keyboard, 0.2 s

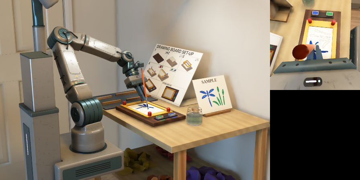R 40 561 1973, 42 81 -41, -70 0 -72, 6. Base. Camera 631, 0 25 97, 100 1 0

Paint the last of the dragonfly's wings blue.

> a4 w6 x6
